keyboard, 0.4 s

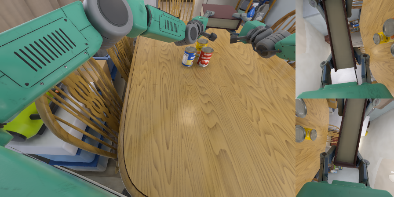R 398 232 652, -26 0 97, 1 -100 0, 45. L 293 231 677, 67 0 75, 0 100 0, 45. Base. Head 20 50. Camera 1303, 0 77 64, 100 0 0

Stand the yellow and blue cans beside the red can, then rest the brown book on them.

R> d16 w13 q1 x10 L> d17 w13 q1 x10
